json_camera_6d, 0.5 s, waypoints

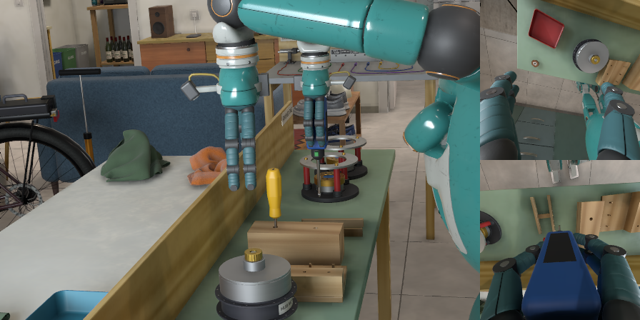R 166 -50 1663, 6 96 26, -24 27 -93, 35, tips 0 -26 144, 12 26 146, -12 26 146. L 8 7 1140, 7 96 26, 7 -26 96, 126, tips 0 75 145, 12 -74 147, -12 -74 147. Base. Camera 637, -7 -96 -26
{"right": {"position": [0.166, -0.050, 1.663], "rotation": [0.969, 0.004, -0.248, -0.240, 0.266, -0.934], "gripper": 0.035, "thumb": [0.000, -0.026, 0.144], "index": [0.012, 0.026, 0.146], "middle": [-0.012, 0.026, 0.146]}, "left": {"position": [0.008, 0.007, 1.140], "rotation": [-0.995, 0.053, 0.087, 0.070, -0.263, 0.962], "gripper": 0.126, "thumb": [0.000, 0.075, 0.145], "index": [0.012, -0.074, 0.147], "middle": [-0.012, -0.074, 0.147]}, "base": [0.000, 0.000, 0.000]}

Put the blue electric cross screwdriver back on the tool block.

{"right": {"position": [0.146, -0.002, 1.573], "rotation": [0.967, 0.006, -0.256, -0.249, 0.258, -0.933], "gripper": 0.020, "thumb": [0.000, 0.005, 0.131], "index": [0.012, 0.000, 0.137], "middle": [-0.012, 0.001, 0.138]}, "left": {"position": [0.009, 0.008, 1.139], "rotation": [-0.995, 0.054, 0.088, 0.070, -0.264, 0.962], "gripper": 0.126, "thumb": [0.000, 0.075, 0.145], "index": [0.012, -0.074, 0.147], "middle": [-0.012, -0.074, 0.147]}, "base": [0.000, 0.000, 0.000]}
